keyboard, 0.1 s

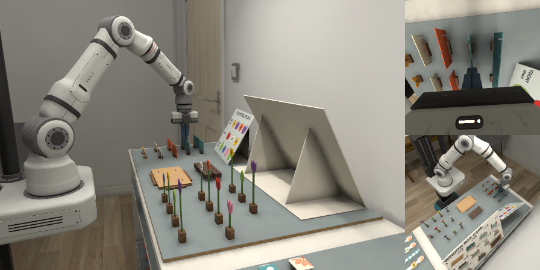R -81 292 1284, 0 100 -1, 96 0 30, 1. Camera 359, 0 21 98, 100 1 0

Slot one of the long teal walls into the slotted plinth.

> r6 x1
